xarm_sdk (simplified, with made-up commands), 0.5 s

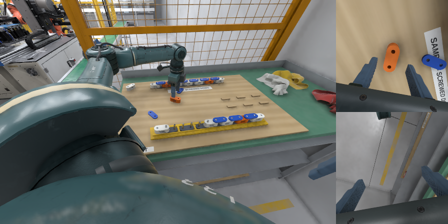R 394 -134 178, 0 0 -100, 0 100 0, 110. L 474 465 74, 0 0 -100, 90 44 0, 56. Base. Head 50 44. Camera 82 63 460, 46 55 -69, 77 -64 0
right.set_servo_cartesian([394.0, -134.3, 177.9, -180.0, -0.1, 179.9])
right.set_gripper_position(850)
left.set_servo_cartesian([474.0, 464.7, 74.2, 179.9, 0.0, 115.9])
left.set_gripper_position(431)
base.move(0.0, 0.0, 0.0)
head.move(50.1, 44.0)

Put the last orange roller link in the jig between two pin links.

right.set_servo_cartesian([393.9, -134.2, 177.7, -180.0, -0.1, 179.9])
left.set_servo_cartesian([473.1, 461.9, 45.4, 179.8, 0.0, 115.9])
left.set_gripper_position(292)
base.move(0.2, -0.1, 0.0)
